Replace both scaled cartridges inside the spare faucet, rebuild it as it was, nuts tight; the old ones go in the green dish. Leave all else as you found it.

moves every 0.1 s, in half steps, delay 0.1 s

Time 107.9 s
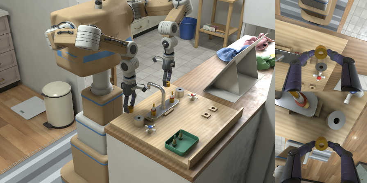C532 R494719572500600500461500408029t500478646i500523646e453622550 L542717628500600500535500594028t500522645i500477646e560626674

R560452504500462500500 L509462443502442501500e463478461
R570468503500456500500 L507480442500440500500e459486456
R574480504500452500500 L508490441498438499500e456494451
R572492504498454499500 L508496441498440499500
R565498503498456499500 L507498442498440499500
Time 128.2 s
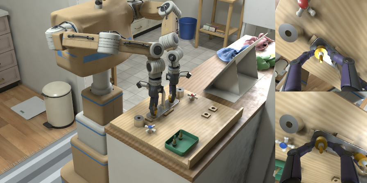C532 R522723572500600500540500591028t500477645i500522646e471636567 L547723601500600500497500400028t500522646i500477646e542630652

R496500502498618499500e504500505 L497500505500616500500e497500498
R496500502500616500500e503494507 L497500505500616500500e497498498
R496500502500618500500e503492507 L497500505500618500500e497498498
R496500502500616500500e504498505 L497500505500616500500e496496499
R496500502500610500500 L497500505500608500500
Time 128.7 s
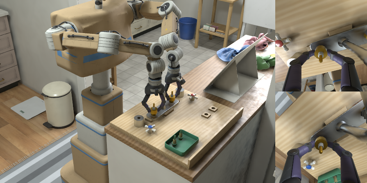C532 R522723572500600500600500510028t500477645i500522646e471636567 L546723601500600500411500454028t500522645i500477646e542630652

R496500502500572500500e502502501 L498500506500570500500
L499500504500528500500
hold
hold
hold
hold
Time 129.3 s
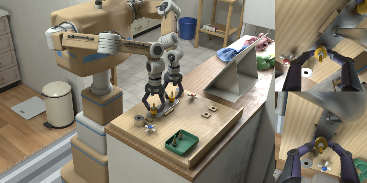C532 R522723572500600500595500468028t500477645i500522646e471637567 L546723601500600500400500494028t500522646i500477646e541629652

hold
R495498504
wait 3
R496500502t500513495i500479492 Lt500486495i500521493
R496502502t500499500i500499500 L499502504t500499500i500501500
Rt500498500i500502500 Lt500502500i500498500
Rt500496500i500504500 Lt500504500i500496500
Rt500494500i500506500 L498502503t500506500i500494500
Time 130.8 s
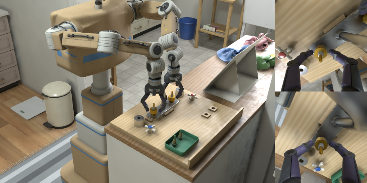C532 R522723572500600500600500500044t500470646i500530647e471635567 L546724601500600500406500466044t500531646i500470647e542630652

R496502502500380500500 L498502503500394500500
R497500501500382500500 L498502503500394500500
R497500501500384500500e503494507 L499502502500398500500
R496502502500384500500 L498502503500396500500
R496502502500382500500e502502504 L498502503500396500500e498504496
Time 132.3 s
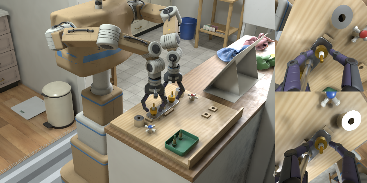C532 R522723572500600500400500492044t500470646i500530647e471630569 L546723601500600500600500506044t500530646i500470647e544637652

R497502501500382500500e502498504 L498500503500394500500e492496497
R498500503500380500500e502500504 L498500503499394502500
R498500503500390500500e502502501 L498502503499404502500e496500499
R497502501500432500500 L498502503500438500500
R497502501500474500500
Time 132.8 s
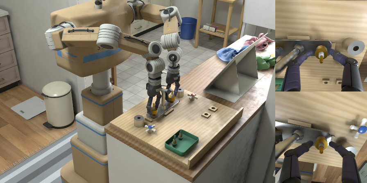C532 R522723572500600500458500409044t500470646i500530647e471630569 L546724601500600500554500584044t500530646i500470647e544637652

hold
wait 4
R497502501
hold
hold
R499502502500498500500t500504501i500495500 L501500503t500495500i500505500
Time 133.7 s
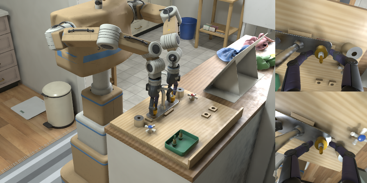C532 R522723572500600500468500405044t500470646i500530647e471630569 L546723601500600500545500589044t500530646i500470647e544637652

R499500502500496500500 L501498503
Rt500504500i500495500 Lt500495500i500505500
R497500501500502500500t500506500i500495500 Lt500495500i500505500
Rt500506500i500495500 Lt500495500i500505500
Rt500502500i500498500 Lt500499500i500501500
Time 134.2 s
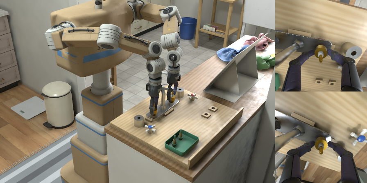C532 R522723572500600500469500405033t500476646i500525647e471630569 L547723601500600500545500589032t500524646i500475647e544637652

Rt500518493i500473489 Lt500481493i500528489
R497502501498504499500t500535481i500451469 L498502503500502500500t500464480i500550468
R496502502498520499500t500546468i500441448 L498502503500518500500t500455468i500559448
R496500502500542500500i500442449 L498500503500542500500t500456469i500558449
R497500501500572500500i500441449 L496500502500574500500t500456469i500559449
R497500501501598498500t500544470 L496500502500598500500t500456470
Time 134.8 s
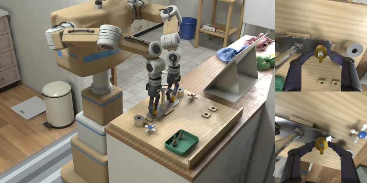C532 R522723572500600500455500411027t500479645i500523646e471631569 L547723601500600500557500582027t500521645i500477646e544636652

R496500499501612498500 L496500502500610500500e486472496
R494500501500614500500 L496500502501612498500
R496500502500614500500e503512502 L495498504499614497500
R496500502500612500500e502502504 L495500504498614499500e497496498
R496500502500614500500 L497500505500614500500
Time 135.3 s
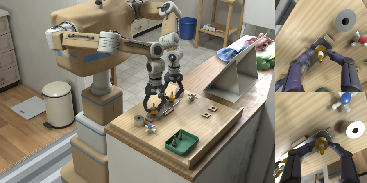C532 R522724572500600500401500486027t500479645i500523646e471636567 L547723601500600500600500500027t500521645i500477646e542630652

R496500502500616500500e502500504 L498500503500614500500e498502499
R496500502498614499500e502494504 L497500505501612498500e497502498
R496500502498616499500e501494506 L497500505499616497500e498504496
R498500503500614500500 L498500506498614499500
R498500503500608500500e504500505 L499500504500606500500e495500497
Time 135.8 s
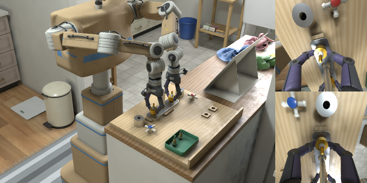C532 R522723572500600500437500578027t500479645i500523646e471636567 L546723601500600500551500414027t500521645i500477646e542631652

R498500503500576500500 L499500504500574500500
R496500502500536500500 L499500504500536500500
hold
hold
L499500504498500499500
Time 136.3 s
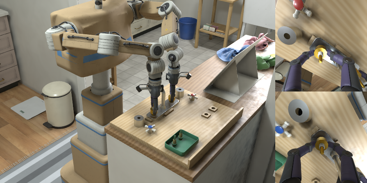C532 R522724572500600500489500599027t500479645i500523646e471637566 L546723601499600500498500400027t500521645i500477646e542630652

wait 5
R497498505
hold
hold
hold
R496498502500534500500e501490506 L499500504500532500500e498500499
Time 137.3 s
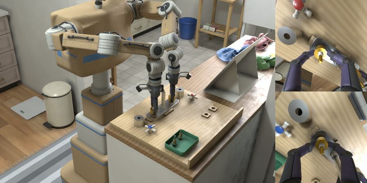C532 R522723572500600500489500599027t500479645i500523646e471637567 L546723601500600500497500400027t500521645i500477646e542630652

R496498502500566500500e501490506 L499500504500566500500e498500499
R498498503498580499500 L499500504498580499500e498500499
R498498503498582499500e503498507 L499500504498582499500e500500500
R499500502500582500500 L501500503498582499500
R499498502500584500500e504494508 L501500503500584500500e497500498
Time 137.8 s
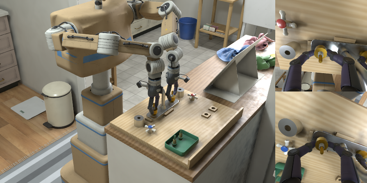C532 R522723572500600500546500589027t500479645i500523646e471637566 L546723601500600500443500418027t500521645i500477646e542630652

R498498503500584500500 L499500504500584500500
R498498503499578502500e504490508 L499500504500580500500e500502500
R496500502500556500500 L498500503500558500500
R499498502498532499500 L499500504499532502500
R499498502499516502500 L499500504499514502500
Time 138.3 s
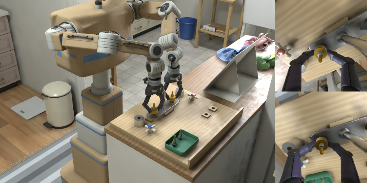C532 R522724572501600500589499545027t500479645i500523646e471636566 L546724601500600500405500467027t500521645i500477646e542631652

R499498502499506502500
L498500503500502500500
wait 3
Lt500457471i500559448
L498498503
hold
hold
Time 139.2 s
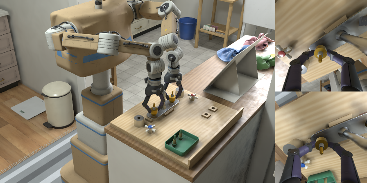C532 R522724572500600500591500541027t500479645i500523646e471637566 L546724601500600500404500470027t500520645i500477646e541630652

Rt500525489i500462481 Lt500475489i500538481
R497500501t500501500i500499500 L498500503t500501500i500501500
Rt500498500i500502500 Lt500502500i500498500
Rt500497500i500504500 Lt500504500i500497500
R493502500t500490500i500509500 L501502506t500510500i500491500
R492498497t500478500i500521500 L504498508t500522501i500480500
R494480498t500482500i500517500 L503480507t500517501i500483500
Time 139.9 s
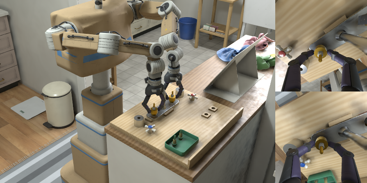C532 R522724572500600500591500541038t500473645i500528646e471637566 L547723601500600500404500471038t500527645i500472646e542630652

R494460498t500490500i500510500e495462504 L501460506i500490500
R483442493500506500500e483444493 L508442517498504499500
R470434480500516500500e470440480 L516436534500510500500t500501500
R446452462500528500500e454450457 L532452557500518500500
R430480446500538500500e442472440 L546480576502522501500
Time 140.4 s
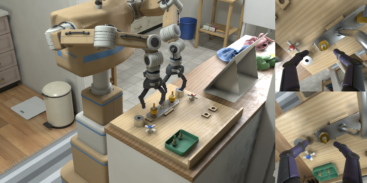C532 R519712569500600500593500537071t500456646i500543647e467627563 L549712605500600499403500474070t500544646i500457647e544621657

R430516446502536501500e446502440 L546516576502522501500
R440540453502532501500e457520450 L538538566500520500500
R463546473501520503500 L521546540500512500500
R481540489 L508540520
R493526500500502500500 L502526508
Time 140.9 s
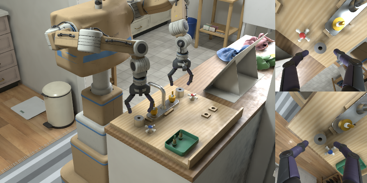C532 R505715557500600500600500509071t500456646i500543647e454627549 L559715621500600499400500491071t500544646i500456647e555619671

R497510501
L497502501
hold
hold
hold
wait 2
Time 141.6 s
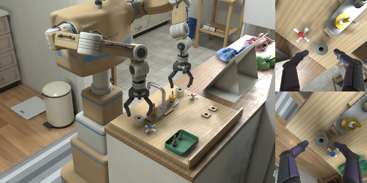C532 R504719557500600500600500508071t500456646i500543647e454629548 L559719621500600499400500491071t500544646i500456647e556621670

hold
hold
R499502502 L497502501
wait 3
R496516502t500505500i500495500 L499516502500502500500t500495500i500505500
R497528501 L499528502
R499534502t500505500i500495500 L497534501t500495500i500505500
R499532502t500505500i500495500 L499532502501500498500t500495500i500505500
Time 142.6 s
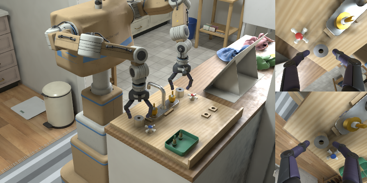C532 R504722557500600500600500508063t500460646i500540647e455631548 L559722621499600500400499492063t500540646i500460647e556623669

R499522502t500505500i500495500 L498524503t500495500i500505500
R497514501t500505500i500495500 L498512503t500495500i500505500
Rt500505500i500495500 L498506503t500495500i500505500
Rt500505500i500495500 Lt500495500i500505500
Rt500504500i500495500 Lt500495500i500505500
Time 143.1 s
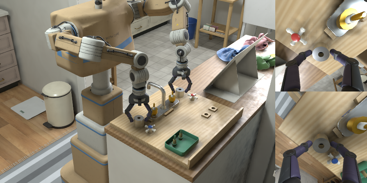C532 R504727557500600500600500508049t500467646i500533647e456635548 L559726621500600500400500492049t500532646i500467647e556626668

Rt500504500i500495500 Lt500495500i500505500
Rt500504500i500495500 Lt500495500i500505500
Rt500501500i500499500 Lt500499500i500502500
Rt500506498i500490497 Lt500493498i500511497
R498500503t500512497i500480494 Lt500487496i500520494
R498494503t500516495i500475491 L497494501t500483494i500525491
R499480502t500516495i500476492 L497482501
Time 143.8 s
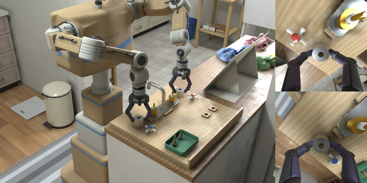C532 R504726557500600500600500508039t500472646i500527646e456635548 L559726621500600500400500492039t500527646i500472646e556626668

R502452504t500517495i500476492 L494452498t500483495i500525492
R508426513 L491424492
R524412526e518434538 L480412472
R540416541e536432562 L468416455
R558438553 L457438435
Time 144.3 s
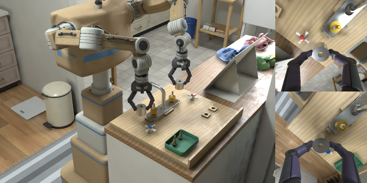C532 R508710560500600500600500508039t500472646i500527646e456625551 L557710617500600500400500492038t500527646i500472646e553617668

R568460560 L452460425
R558482553 L457482435
R538496537 L468496457
R519500522498500499500 L481500478
L492502494
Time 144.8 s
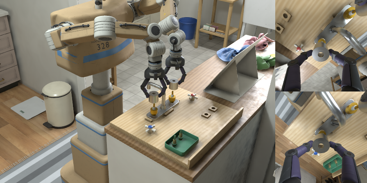C532 R522702572500600500600500508039t500472646i500527646e468621569 L547702601500600501400500492038t500527646i500472646e539616656

hold
R497502501
hold
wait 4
R494502501
hold
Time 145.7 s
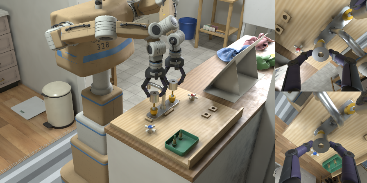C532 R522702572500600500600500508039t500472646i500527646e469621570 L547702601500600500400500492038t500527646i500472646e538616655

hold
hold
R496508502 L498508503
R496516502 L497516505
R496522502 L498520503
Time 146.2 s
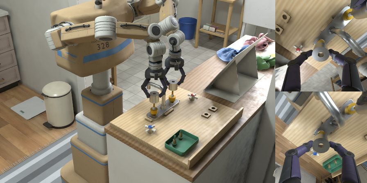C532 R522703572500600500600500508039t500472646i500527646e469621569 L547703601500600500400500492038t500527646i500472646e538617655

R499524502 L498522503
R499532502 L498534503
R496544502 L498546503
R496552502 L499554502
R496554502 L499552502
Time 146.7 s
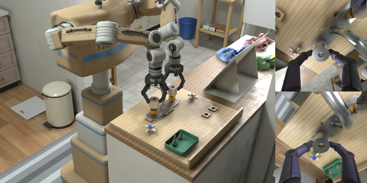C532 R522712572500600500600500508039t500472646i500527646e470626568 L547712601500600500400500492038t500527646i500472646e540621654

R497548501 L498546503
R496540502 L497540505
R496528502 L498528503
R496518502 L498518503
R497510501 L498510503
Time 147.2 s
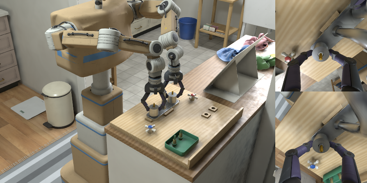C532 R522722572500600500600500508039t500472646i500527646e471633567 L547722601500600500400500492038t500527646i500472646e541628652

hold
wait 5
R496504502t500509498i500488497 L498504503t500491498i500513497
Rt500499500i500499500 Lt500501500i500501500
Rt500498500i500502500 Lt500502500i500498500
R498502503t500496500i500503500 L498502503t500504500i500496500
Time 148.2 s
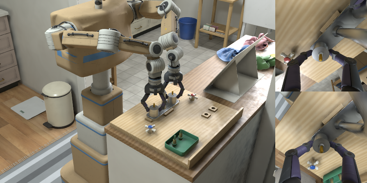C532 R522723572500600500600500508041t500471646i500529646e471634567 L547723601500600500400500492041t500528646i500470646e541629652

R499482502t500493500i500506500 L499480502t500508500i500493500
R497456501i500506500e496464507 L501456503
R493438488e491452503 L512440508t500504500i500497500
R490440472i500502500e487458498 L527442513
R487458443e487474491 L553460521
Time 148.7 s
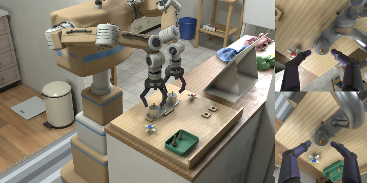C532 R522713570500600499600500508055t500464646i500535646e470628567 L548713602500600500400500492055t500536646i500464646e541624654

R484482420e487490484 L577482529
R483498407 L590498534
R481508410 L587508532
R481528425500502500500 L572528529
R484548444 L554548524
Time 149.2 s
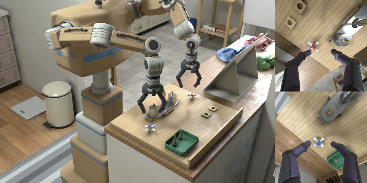C532 R519711549500600500600500508055t500464646i500535646e466626562 L569711609500600500400500492055t500536646i500464646e547622659

R489550469 L529550514
R493538488 L512540508
R496522499 L499522504
hold
hold
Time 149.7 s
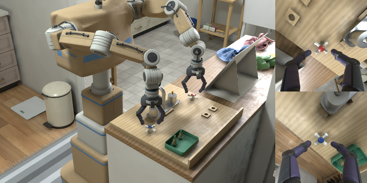C532 R517720542500600500600500507055t500464646i500535646e466634560 L575720611500600500400500492055t500536646i500464646e550629659

hold
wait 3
R493512503t500505500i500495500 L498512503t500495500i500505500
R493522503 L496522502
R493530503 L496530502t500495500i500505500
R496530502t500504500i500495500 L499530502t500495500i500505500
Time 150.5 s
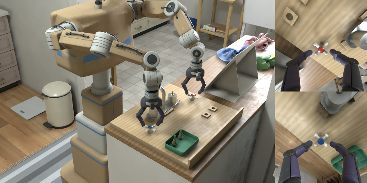C532 R517723543500600500600500507047t500468646i500532646e466635559 L575723611500600500400500492047t500532646i500468646e550630659

R496528502t500504500i500495500 L498530503t500495500i500505500
R495526504t500504500 L498524503t500495500i500505500
R495518504t500504500i500495500 L498518503t500495500i500505500
R496512502t500504500i500496500 L498510503t500495500i500505500
Rt500504500i500496500 L496506502t500495500i500505500
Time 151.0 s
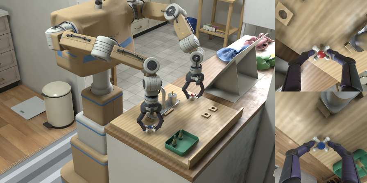C532 R517729542500600500600500507035t500474646i500525646e467639559 L575729611500600500400500492033t500524646i500475646e550635658

Rt500504500i500496500 Lt500495500i500505500
Rt500504500i500496500 Lt500495500i500505500
Rt500504500i500496500 Lt500495500i500505500
Rt500504500i500496500 Lt500495500i500505500
Rt500504500i500496500 Lt500501500i500502500
Rt500504500i500496500 Lt500493497i500511496
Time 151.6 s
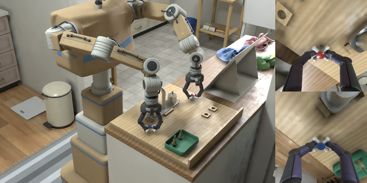C532 R517729542500600500600500507021t500481646i500518646e467640559 L575729611500600500400500492018t500517647i500482647e550635658

R496500502t500499500i500496500 L498500503t500484493i500523490
R496494502t500506497i500490496 L498494503t500478489i500530484
R495482504t500515494i500479490 L498482503t500479490i500529485
R496456507t500522490i500471485 L493456503t500479490i500530484
R497434515 L486432500i500530485
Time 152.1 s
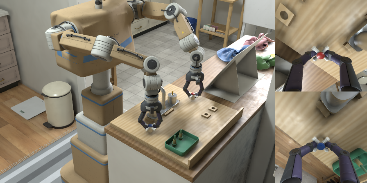C532 R517726543500600500600500507016t500483645i500515646e467639559 L575727611500600500400500492015t500515645i500483646e550634658

R501422532 L470420494
R503424550 L455424489
R507438572 L433438482
R509462588 L417460476
R511482592499498502500 L411482475
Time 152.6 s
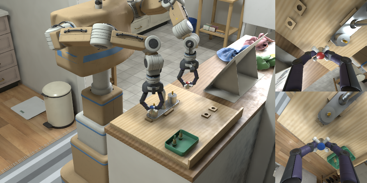C532 R519708554500600500600500507015t500484645i500515646e465626561 L564708607500600500400500492015t500515645i500483646e546620659

R512494590e518482541 L413494476
R507500572 L433500482
R502502547 L456500487
R502502523503500499500 L477500494
R498502511 L491502499
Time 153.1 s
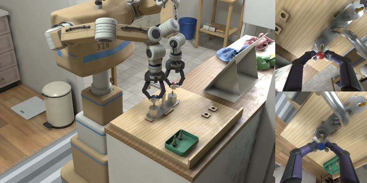C532 R522706572500600499600500508015t500484645i500515646e469623569 L547706601500600500400500492015t500515645i500483646e539618655

L496502502499500502500
hold
hold
hold
hold
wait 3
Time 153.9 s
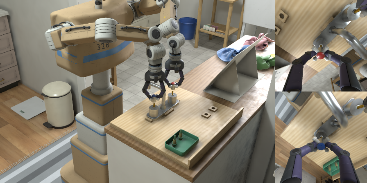C532 R522706572500600500600500508015t500484645i500515646e469623569 L547706601500600500400500492015t500515645i500483646e539618655

hold
R499508502 L498508503
R499514502 L497516501
R499522502 L497522501
R499524502 L497524501
R498524503 L498524503
R496524502 L498524503
